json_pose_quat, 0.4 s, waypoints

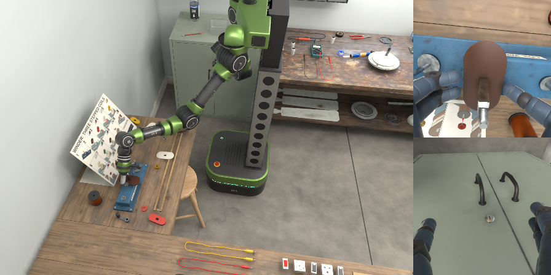R 216 -530 681, 17 -37 -91, 98 12 13, 126, tips 0 -75 146, 12 74 147, -12 74 147. L 524 724 851, 1 0 -100, -2 100 0, 53, tips 0 35 132, 12 -35 134, -12 -35 135. Base. Camera -20 1511 2175, 12 -64 -76, -99 -17 -1
{"right": {"position": [0.216, -0.530, 0.681], "rotation": [0.190, 0.659, 0.723, -0.082], "gripper": 0.126, "thumb": [0.000, -0.075, 0.146], "index": [0.012, 0.074, 0.147], "middle": [-0.012, 0.074, 0.147]}, "left": {"position": [0.524, 0.724, 0.851], "rotation": [0.004, -0.008, 1.000, -0.002], "gripper": 0.053, "thumb": [0.000, 0.035, 0.132], "index": [0.012, -0.035, 0.134], "middle": [-0.012, -0.035, 0.135]}, "base": [0.000, 0.000, 0.000]}

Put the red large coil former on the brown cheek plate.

{"right": {"position": [0.216, -0.531, 0.680], "rotation": [0.190, 0.659, 0.723, -0.081]}, "left": {"position": [0.508, 0.737, 0.903], "rotation": [0.011, 0.000, 1.000, 0.006], "thumb": [0.000, 0.036, 0.133], "index": [0.012, -0.035, 0.135]}}
